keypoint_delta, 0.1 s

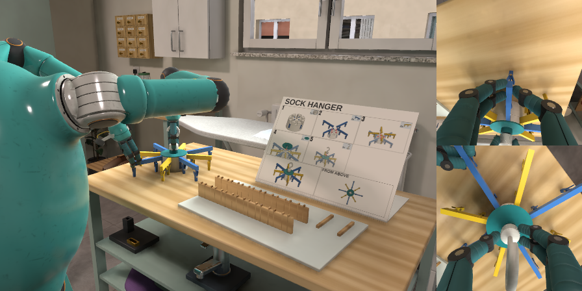R -161 359 1237, -1 100 1, -13 -1 99, 29, tips 0 -23 145, 12 23 147, -12 23 146. L -288 397 1150, 32 94 14, -57 7 82, 6, tips 0 12 145, 12 -11 146, -12 -11 146. Base. Camera 453, 0 28 96, 100 0 0

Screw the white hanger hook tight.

R500500500498500518502500482t500511497i500491498m500492498 L500500500503499495497500505t500493497i500505498m500507497
